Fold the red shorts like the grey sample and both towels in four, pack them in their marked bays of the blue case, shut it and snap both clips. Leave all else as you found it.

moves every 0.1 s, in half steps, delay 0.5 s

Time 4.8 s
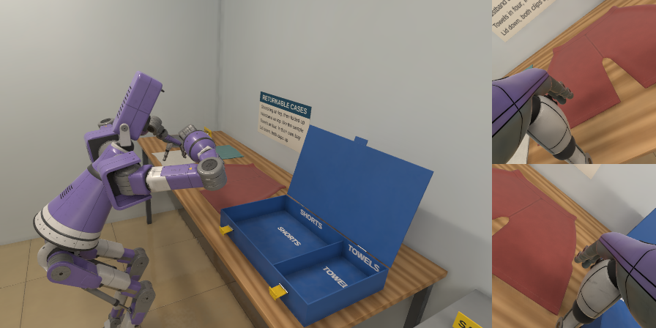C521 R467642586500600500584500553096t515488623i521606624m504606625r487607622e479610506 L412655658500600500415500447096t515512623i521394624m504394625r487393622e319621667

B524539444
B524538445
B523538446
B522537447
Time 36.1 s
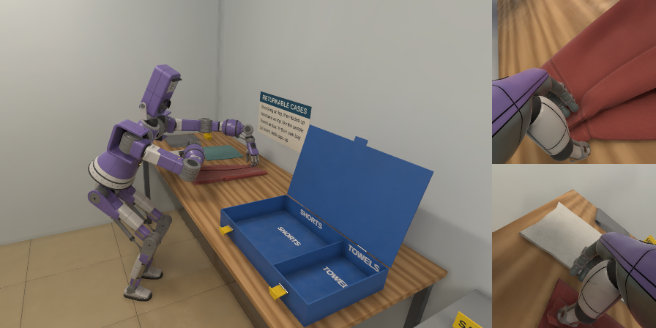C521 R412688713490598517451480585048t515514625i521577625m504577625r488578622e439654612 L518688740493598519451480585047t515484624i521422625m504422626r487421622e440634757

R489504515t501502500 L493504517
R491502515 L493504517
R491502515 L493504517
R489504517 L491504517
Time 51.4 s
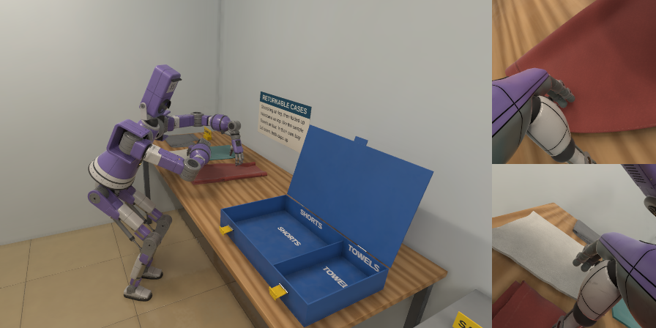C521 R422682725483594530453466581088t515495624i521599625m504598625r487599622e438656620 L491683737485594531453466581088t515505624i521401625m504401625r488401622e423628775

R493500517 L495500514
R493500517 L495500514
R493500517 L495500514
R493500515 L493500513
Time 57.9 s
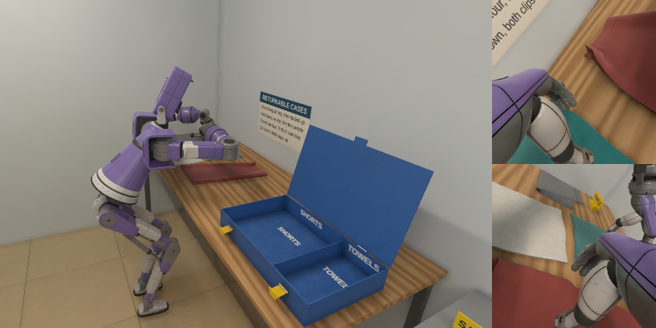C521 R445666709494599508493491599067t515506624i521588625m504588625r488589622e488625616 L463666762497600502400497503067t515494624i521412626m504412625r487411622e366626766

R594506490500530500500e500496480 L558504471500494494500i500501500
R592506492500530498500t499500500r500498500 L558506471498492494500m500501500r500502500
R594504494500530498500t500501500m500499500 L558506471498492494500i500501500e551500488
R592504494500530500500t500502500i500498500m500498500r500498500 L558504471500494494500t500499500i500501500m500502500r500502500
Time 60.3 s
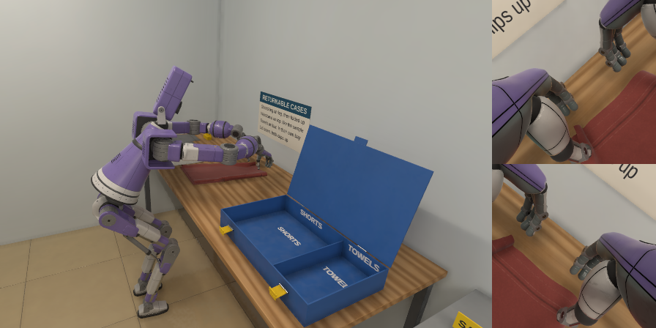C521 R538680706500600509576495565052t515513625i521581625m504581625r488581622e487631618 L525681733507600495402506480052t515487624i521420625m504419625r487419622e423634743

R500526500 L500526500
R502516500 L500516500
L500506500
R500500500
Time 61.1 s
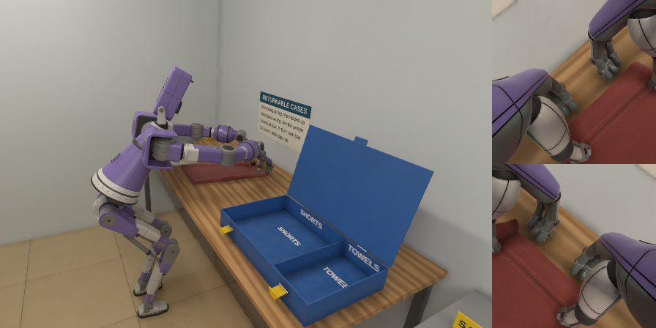C521 R539690707493600506575502566052t515513625i521581625m504581625r488581622e485636625 L528690731501600491402500482052t515487624i521420625m504419625r487419622e428638737

R500508500 L500508500
R500508500 L500506500
R500508500 L500506500
L500508500
hold
R500508500
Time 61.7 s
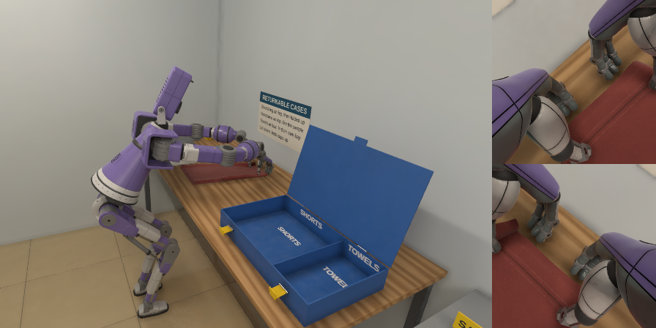C521 R539690707493600506575501566052t515513625i521581625m504581625r488581622e484636625 L528691731501600491402500482052t515487624i521420625m504419625r487419622e428638737

L500508500
Lt500501500
Rt501500500
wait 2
R500510500498500500500t500502500i500499500m500499500r500495500 L500508502498500500500t501498500i500501500r500505500
R500510500498500502500t500507500i500496500m500498500r500494500 L498510502498500502500t501493500i500504500m500502500r500506500
R498510498498500504500t500503500m500496500r500496500 L498510500498500502500t500496500m500504500r500504500
Rt500509499i500495499m500497499r500497500 L498508500498500502500t500491500i500505500m500503500r500503500
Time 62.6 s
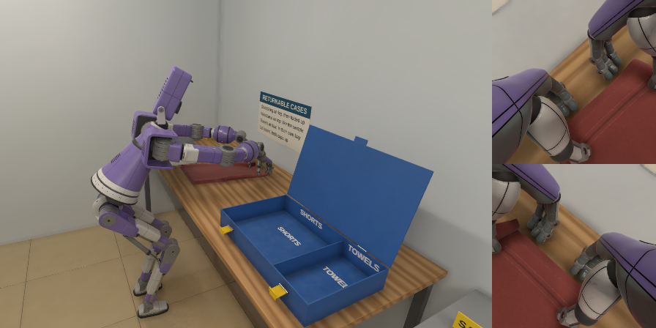C521 R539691707493600506575502566052t515514624i521581625m504581625r488581622e484637625 L528691731501600491402499482052t515487624i521420625m504419625r487419622e429639736

R498510498498500502500t501517497i500492499m500494499r500497500 L498510500498500504500t500499500i500501500
R498510498498500504500t502526494i500487497m500492498r500496500 L498510500t501497500i500502500m500501500r500503500
R498508498498500504500t503530492i499484497m500490499r500496500 L496510500498500502500t501485498i500508499m500505499r500504500
R498508498m500491499r500495500 Lt503474494i500515497m500509498
R498508496t501512497i500492499m500493500r500493500 L494510500t503469491i500517496m500511498r500503500
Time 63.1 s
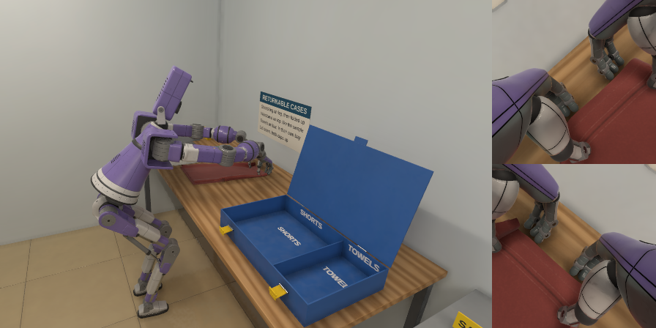C521 R539691707491600505575503566048t515516624i521578625m504579625r488576622e484637626 L527691731500599490402498482047t515484624i521423625m504421625r488424622e429639736

R498508496t499499502i500497501m500495500r500492500 Lt503476492i500514497m500510499r500505500
R496510496t498495503i500498501r500493500 L496508500t501485495i500510498m500509499r500507500
R496510496t498493504i500499501r500494500 L494508500t500497500i500505499r500508500
R496510494t498493503i500501500m500498500 L494508500t500499501i500505499r500507500
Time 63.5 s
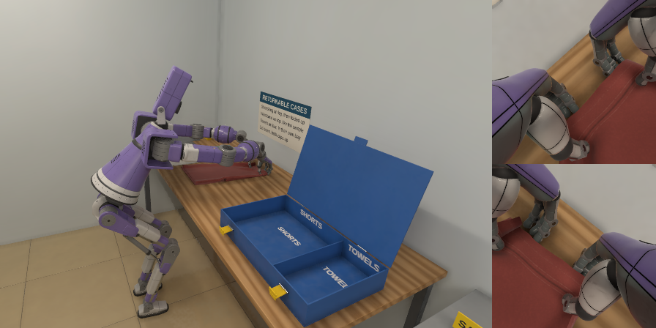C521 R538692706489599504575506566017t517536620i521565623m504571624r488573622e484637626 L527691731498599489402496482041t515481624i521426625m504423625r488427622e429639736

R496510494t498490504i501503501m500499501r500500499 L494508500t499503502i500503500m500503500r500506500
R496510494t498489503i501504501m500503501r500501500 L494508500
R496512494t498486504m500499501r500503500 L494510500t499504502r500504500
R496512494t498490503i500500501m500497501r499500500 L494510500t500500501i499504499m500503500
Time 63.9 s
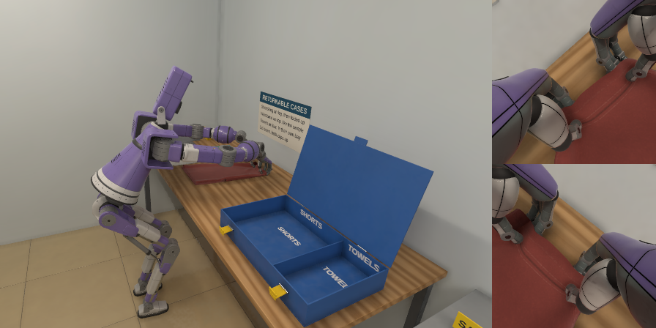C521 R538692706489599504575505566004t518544619i520560624m504565624r488565622e484637625 L526692731498599489402496482002t517455618i521440623m504435624r488431622e428639736

R496512494t499498501i500499500m500499500r500497500 L492510501
R496512494t500509497i499493498m500497499 Lt500492497i499508497m500505499
R496512494t501520492i499487495m500495497r500497500 L492512503t501490496i500510497m500506499r500502500
R496510494t502521491i499486495m500493498 L492512503t501486494i500513496m500508498
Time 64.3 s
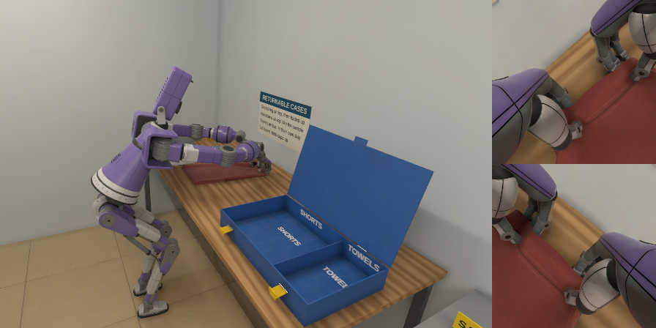C521 R537692706489599504575505566009t517540621i521562624m504565624r488563621e485637624 L525692730498599489402496482002t517456619i521441624m504437624r488439622e428639737

L492512501t501485493i500513495
R498510494i500489496r500499500 L492512501t501484493i499514495m500508498r500502500
R498510494t501517492i500487496m500493498r500498500 L492512503t501483492i498515494m500508497r500503500
R498510494r500497500 L492512503
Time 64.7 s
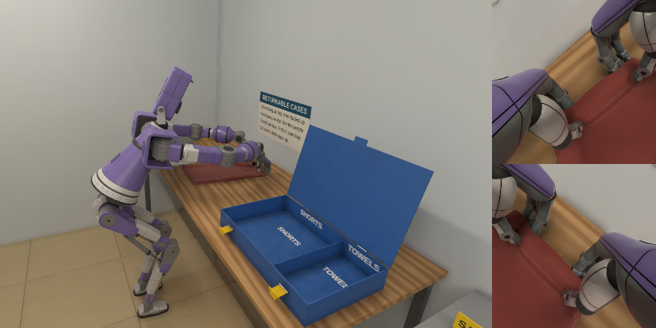C521 R536691705489599504575505566008t517539622i521562625m504564624r487562622e485637623 L524692730498599489402496482001t517456620i521441624m504438624r487441622e427639738

R498512494t501517492i499486495 L492512503i499516494m501508497
R498512494t501518492m501493498r500497500 Lt502483492
Ri499485494 Li500517494
Rt501518491 Lr500501499
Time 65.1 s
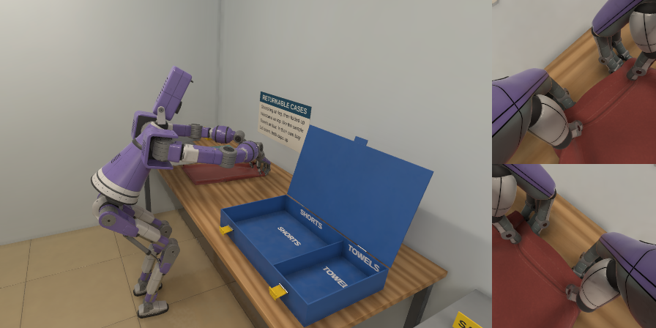C521 R536692705489599504574505566000t517546620i521559624m504562624r487561622e485637622 L523692730498599488402496482000t517455620i522441624m504440624r487442622e426639739

Ri499484494m500493497r500498500 L496512502m500508497r500502499
Lt501482491i499517493
Rt501518491 Lm500508497
Ri499483494 Lm500508497
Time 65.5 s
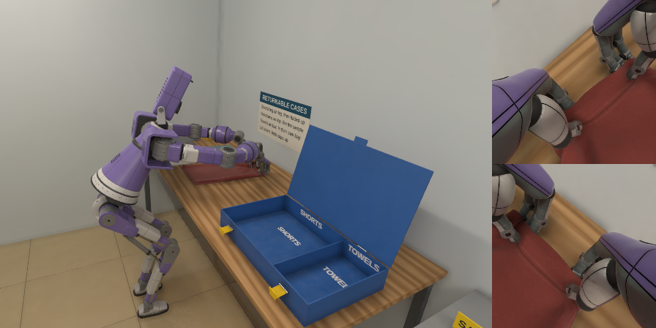C521 R535692704489599504575505567000t517547620i521559624m504560624r487558622e486637621 L523692730498599488402496482000t517455620i521441625m504441624r487444622e425640740

Li498518493
R500512496m500492497
Rt501519490r500498499
R500508496 L496508502r500501500
R496492494500500496500i498482493 L492492501502500498500t502481491m501508497
R494474495501500492500 L490474499505500494500
R491458493503500492500 L490458497505500492500r500501500
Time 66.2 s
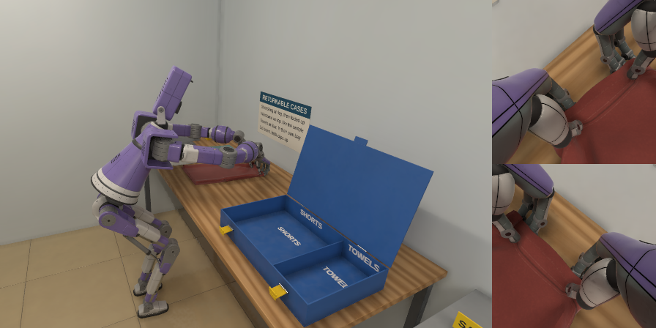C521 R535692704489599504575505566000t518547621i522559625m504557623r487556622e486637621 L523692730498599488402496482000t517455620i522441625m504442624r487446621e425640740

R487454493505500492500t500512495i498486495m500499500 L490452495505500492500t501487495i500515495m500505498r500502500
R487454493505500490500t499504499i498491497m500501501 L488454495505498490500t500495499i500510497m500503499
R487456493505500490500 L486458495505500490500t500496499
R483456493505500488500r500498500 L483458493505500488500t500495498i499511496r500501500
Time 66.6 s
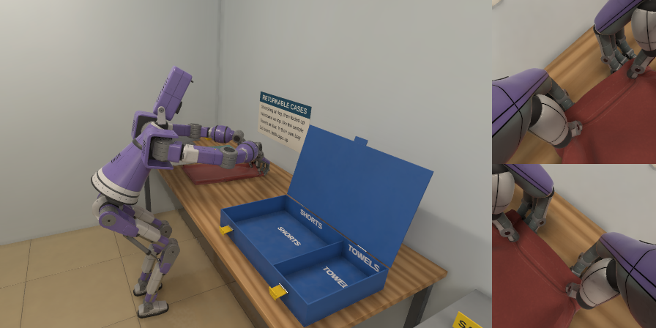C521 R535690703491600504575504567000t518548621i522559625m504555623r487555622e486637619 L522691730499599489402498482000t516455621i520441625m504444624r487446622e424639741

R481458492505500488500e505478467 L481456492505500488500t500494498e476482522
R481458490507500487500 L479456490505500488500
R479460490507500489500 L479460490505500490500
R477462490505500490500 L477462490507500489500t500492497i499511496m500503499
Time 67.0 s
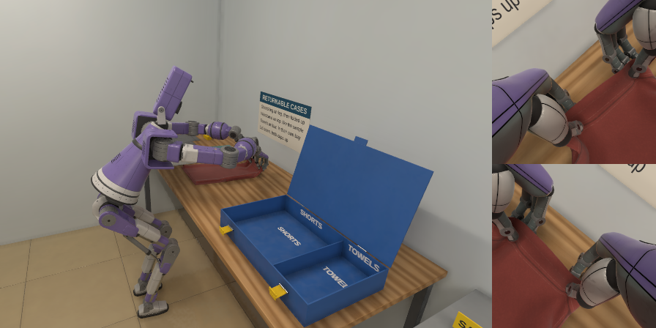C521 R532681702499600508575496566000t517547621i522559626m504555623r487555621e488634612 L520681729507600494402506482000t517455622i521441626m504444624r487448622e420637746

R477462488505500488500 L475462490507500487500t500494498i499510497
R475462486507500487500 L475462488505500486500
R473464486507500487500 L473464486505500488500
R471466486505500488500 L471466486507500487500
